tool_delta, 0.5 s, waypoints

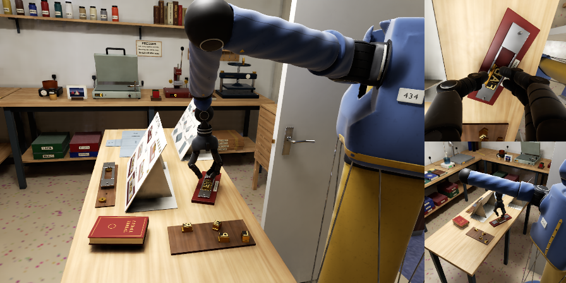R 3 552 1088, 7 100 0, 96 -7 27, 25, tips 0 -25 176, 15 17 175, -15 27 179. Base. Camera 624, 2 35 94, 100 -6 0

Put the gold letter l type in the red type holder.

R395435456549496447507t500498500i500509503m500500499 B500500500
